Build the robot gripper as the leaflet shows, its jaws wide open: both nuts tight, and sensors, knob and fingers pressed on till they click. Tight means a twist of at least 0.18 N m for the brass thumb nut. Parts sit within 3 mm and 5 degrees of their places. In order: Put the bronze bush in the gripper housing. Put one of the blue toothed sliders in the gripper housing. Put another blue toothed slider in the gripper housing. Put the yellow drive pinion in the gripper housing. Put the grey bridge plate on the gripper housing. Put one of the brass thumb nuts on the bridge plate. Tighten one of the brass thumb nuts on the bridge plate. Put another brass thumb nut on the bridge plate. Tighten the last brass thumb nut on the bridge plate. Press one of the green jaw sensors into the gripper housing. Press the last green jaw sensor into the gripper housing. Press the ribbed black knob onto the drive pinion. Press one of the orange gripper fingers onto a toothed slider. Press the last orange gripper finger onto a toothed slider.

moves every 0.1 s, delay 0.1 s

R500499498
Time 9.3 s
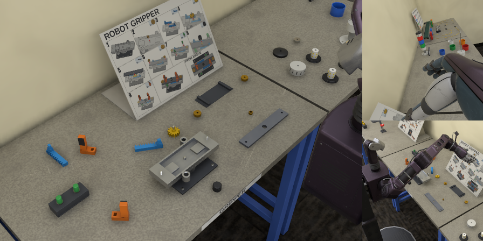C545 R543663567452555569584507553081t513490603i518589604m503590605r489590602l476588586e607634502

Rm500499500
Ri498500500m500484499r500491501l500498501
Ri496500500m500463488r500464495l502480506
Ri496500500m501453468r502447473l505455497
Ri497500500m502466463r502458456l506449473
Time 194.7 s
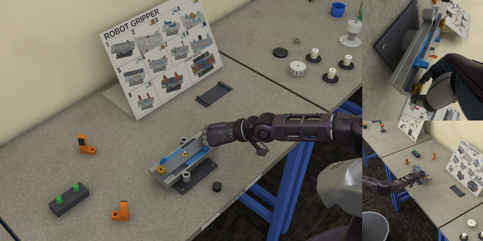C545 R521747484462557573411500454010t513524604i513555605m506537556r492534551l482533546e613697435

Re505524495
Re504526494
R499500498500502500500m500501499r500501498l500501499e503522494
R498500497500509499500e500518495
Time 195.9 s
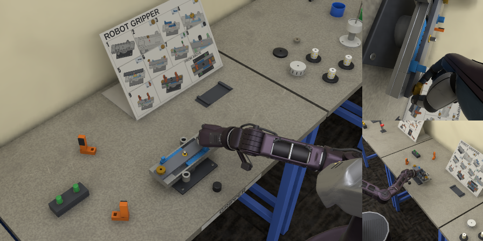C545 R521747484495558581400500494011t511523604i513555605m506538552r492535547l482535542e609723429

R499499498
hold
R499499498501503500500
R498499499501509500500
R497499499500515499500
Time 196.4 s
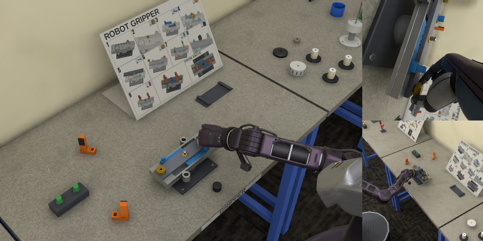C545 R521747484496558582400500496011t511523604i513555605m506538552r492535547l482535542e608723429

R497498499500519499500
R497498499500518500500
R498498499501512500500
Rt508537481i506467483r500501500
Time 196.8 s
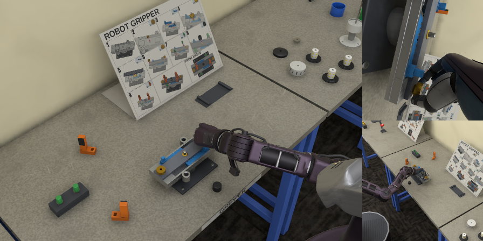C545 R520747484514558580401500517011t511523604i514555604m506538552r492535547l482535542e602727427

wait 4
R500498498
R500497498
Rt508538480i506468483
hold
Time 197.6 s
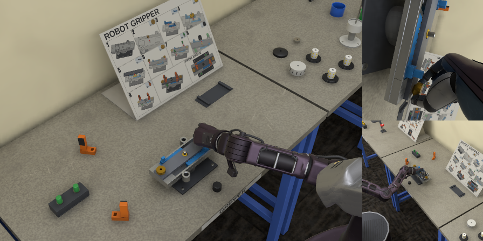C545 R520747484515558580402500519011t511523604i513555604m506538552r492536547l482535542e600727427

hold
R499498499500509500500
R498498499500516500500
R498498498500514500500
hold
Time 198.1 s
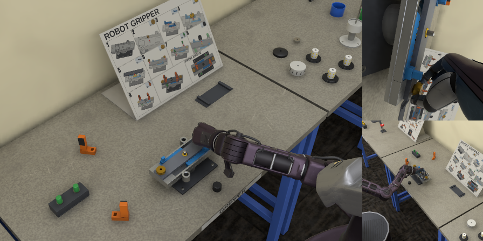C545 R520747484523558578404500528011t512522604i513555604m506538552r492536547l482535542e597728426

hold
R501499501
hold
Rt503520493i503482494
Rt499500500i500499500
Rt500498500i500502500
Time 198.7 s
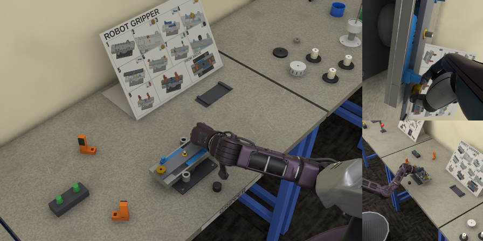C545 R520747483527558577406500533010t514523604i514555605m506538552r492536547l482535542e594728426

Rt500496500i499503500
R501500499500498500500t499493500i499505500m500499502r500500501l500500501
R501500499500495500500i498507500m500499506r500497503l501498504
R501500498500491500500t499497500m500499507r500499504l500499503
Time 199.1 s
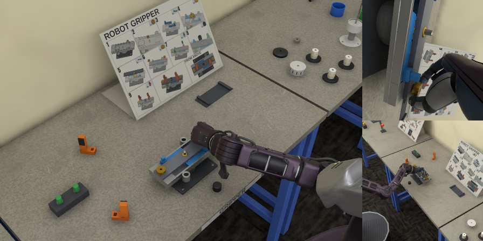C545 R521747484527558577405500533017t514519604i514559605m506537553r492536547l481535543e595728426

R501500498500488500500t499500500i499500500r500499503l501499505
R501500498500484500500t499501500m500500504r500500505
R502500499500482500500l500499503
R502499499500481500500m499500502r500499503
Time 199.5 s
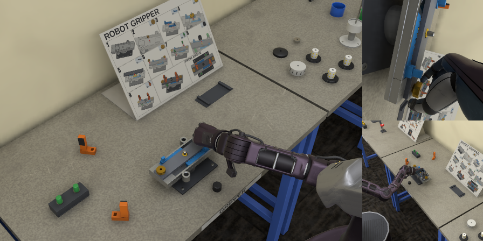C545 R521747484515558580402500518021t513516605i512563605m506536560r492534552l482533548e601727427

R502499499500481500500t500501500r500500502l500500501
R502499499500481500500
R502500499500481500500
R502500499500481500500
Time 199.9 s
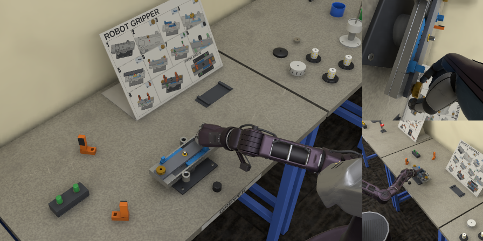C545 R521747484494557582400500493020t513517605i512562605m505536562r492534555l482533550e609723429

R502500499500481500500
R502499499500482500500
R502499499499483500500
R502499500499486500500
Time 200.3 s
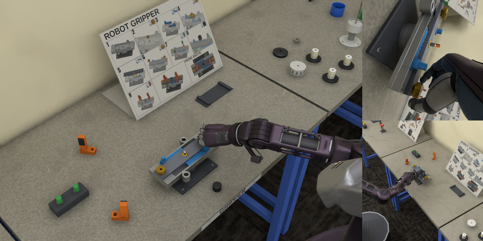C545 R521747484472557577406501465019t513517605i512562605m505536562r492534556l482533550e615712432

R501499500500490500500
R500499499500494500500
hold
hold
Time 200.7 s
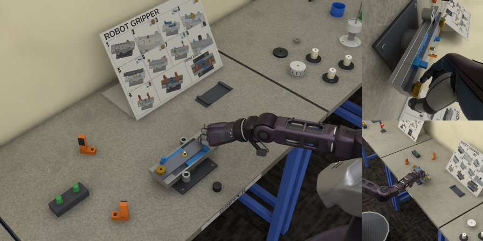C545 R521747484462557573411500454019t513517605i512562605m505536562r492534556l482533550e615709433

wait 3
R499500498
hold
hold
R499500499
hold
hold
Rt500505500i501495500
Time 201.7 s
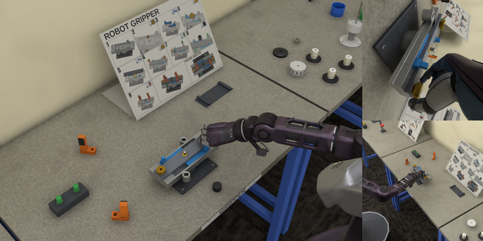C545 R521747484462558573411500454019t513517605i512562605m505536562r492534556l482533550e615709433

hold
Rt500505500i500495500
Rt499500500i500496500
Rt500499500i500496500
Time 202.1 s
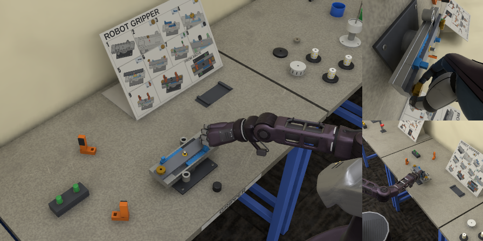C545 R521747484462558573411500454014t513520605i513557606m505536562r492534556l482533550e615709433

Rt500508498i500494498
Rt502523493i503480493m500501498r500500498l500500499
R499500499500504500500t504535484i506469484m501500497l500500498
R498500498500510500500t504537481i506466481r500500497l501500498
R497500497500516500500i506465481m500500497l501501498
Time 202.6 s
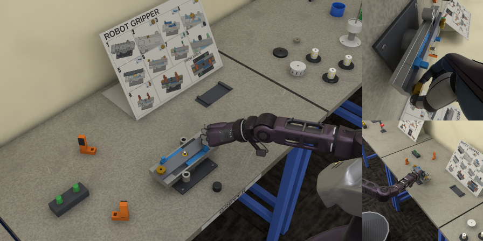C545 R521747484465558574410500457010t513523604i513555605m505536559r492534554l482533548e615709433

R496500497500519500500t505536482r500500498l501500498
R496499498501521500500i506466482m500500497r499500498l500500498
R497499499501521500500t508538481i506467482r499500498l500500498
R498499499501518500500
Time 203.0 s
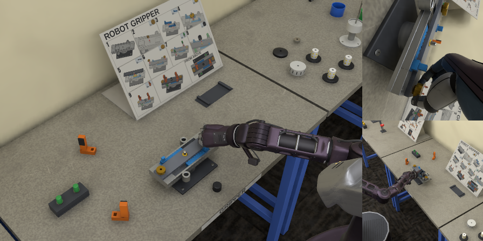C545 R521748484483558580402500480011t510521605i514553604m505536556r492534551l482533546e613716431

Rt509539480i506469483m500500498r500500498l500500498
hold
hold
Rt505533486i505475488m500501499r500501499l500501499
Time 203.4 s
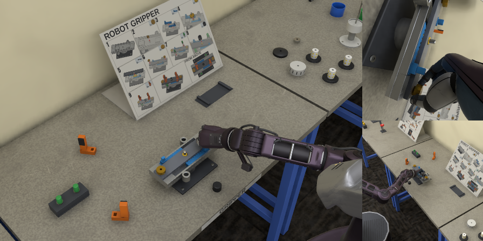C545 R521747483493557582400500491010t512522605i513553604m506536554r492534549l482533544e609722429

R500499502t502513497i502490497m500501500r500501500l500501500
Rt500499500i500501500m500500501r500500501l500500501
R500499502500500500500t500497500i500503500
R501499502500497500500t500496499i500504500
R501500501500494500500t500493499i499507500m500499503r500500502l500500501
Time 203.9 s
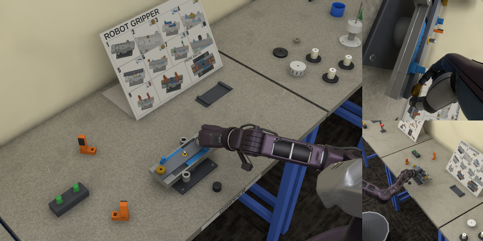C545 R521747483493557582400500491015t512519605i513556604m506537555r492534550l482534544e609722429

R501500499500490499500t500496500i499508501m500500505r500500503l500500503
R501500498500487499500t500499500i499505501m500500505r500500503
R501499499500485500500t500502500i500500501m500500504r500501503l500500503
R502500499500484500500m500500503r500500502
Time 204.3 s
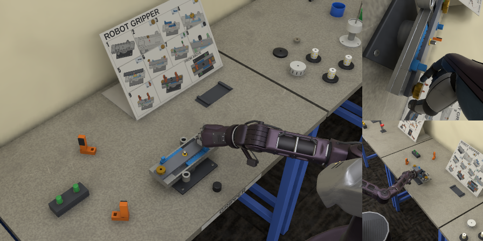C545 R521747484480557579403501475022t512516604i512564605m506536560r492534553l482534548e613716431

R502499499500484500500i500498500r500500502
R502499500500485500500l501500501
R501499500500489500500
R500499500500493500500
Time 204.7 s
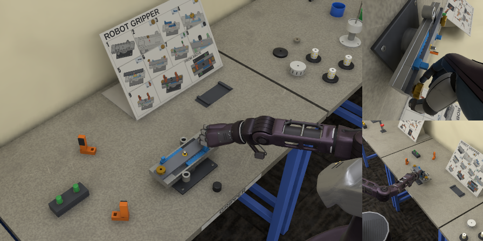C545 R521747484465557574410501457020t512517604i512562605m506536562r492534555l482534549e615706434

Rl500499501
hold
hold
R500499498t500504500i500494500
hold
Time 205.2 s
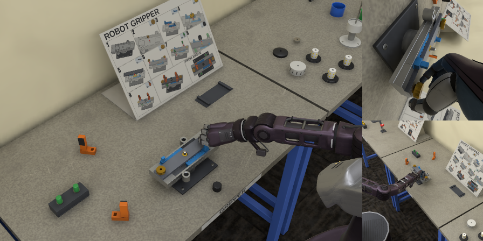C545 R521747484463557573411501454020t512517604i512562605m506536562r492534555l482533550e615706434

R500499498499500501500t500504500i500494500
Rt500504500i500494500
R500499499500500500500t500501500i500499499
Rt501513497i502485495m500500499r500500499l500500499
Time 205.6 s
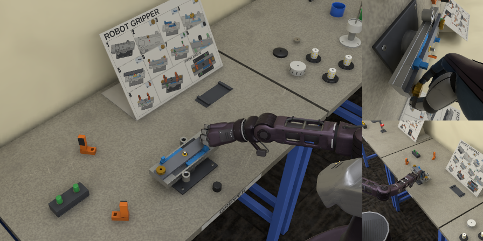C545 R521747484462558572411499454013t512520604i512556606m506536562r492534555l482533550e615706434

Rt503527490i505472487m500500498r500500498l501500498
Rt505536483i508463480m500500497
Rm500500497r500500498l501500498
R500500498500501500500t504535483m500500497r500500498l501500498
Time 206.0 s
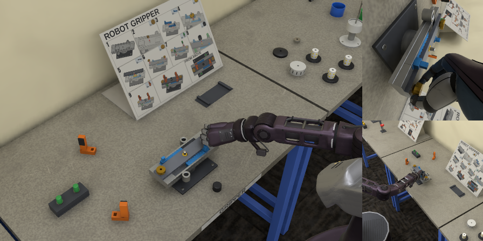C545 R521747484462557573411500454010t513523604i513555605m506536560r492534553l483533548e615706434

R499500498500506500500m500500497r500500498
R498500497500511500500i508464480r500500498l500500498
R497500497500515500500m500500497r500500498l500500498
R497499498500518500500
